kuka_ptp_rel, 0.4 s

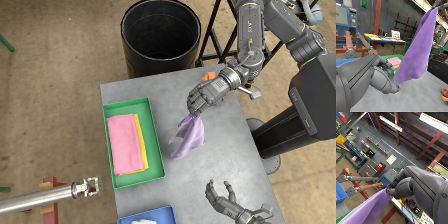R joints 123 35 -101 106 45 -46 78, 599 -10 1263, 61 27 -75, 68 30 67, 0, tips 12 33 104, 17 43 106, 4 39 105, -11 38 102, -24 40 91. L joints 78 69 -82 102 134 -35 8, 531 184 1050, -16 -81 -57, -96 26 -9, 38, tips 13 -14 105, 18 -64 105, 4 -65 105, -11 -65 102, -23 -67 92. Torso joints 709. Base. Camera 751 173 1809, -14 -35 -93, -97 23 6

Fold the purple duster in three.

R: PTP_REL {A1 0.73, A2 3.21, A3 -0.72, A4 -1.61, A5 8.28, A6 11.45, A7 -10.66}
L: PTP_REL {A1 -1.35, A2 0.36, A3 0.18, A4 0.48, A5 0.76, A6 1.09, A7 -0.76}
L: GRIP(38.2)
